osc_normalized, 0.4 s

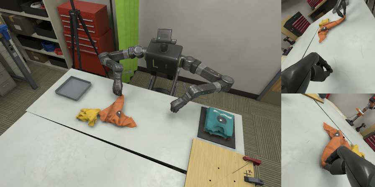R 484 -235 32, 0 0 -100, 93 37 0, 0, tips 15 42 125, 19 55 126, 5 48 126, -13 47 122, -27 49 110. L 503 219 60, -1 0 -100, -60 80 1, 0, tips 9 -47 122, 21 -47 124, 6 -44 68, -10 -41 61, -22 -40 55. Base. Camera 1289 230 1026, -64 -23 -73, -36 93 2

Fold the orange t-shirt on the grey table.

[0.001, -0.002, -0.001, 0.000, 0.000, 0.000, 1.00, 0.000, 0.000, 0.000, 0.000, 0.000, 0.000, 0.000, 0.000, 0.000, 0.000, 0.000, 0.000, 0.000, 0.000, 0.000, 0.107, -0.137, 0.152, 0.007, -0.005, 0.218, 1.00, 0.000, 0.000, 0.000, 0.000, 0.000, 0.000, 0.000, 0.000, 0.000, 0.000, 0.000, 0.000, 0.000, 0.000, 0.000, 0.000, 0.000, 0.000]
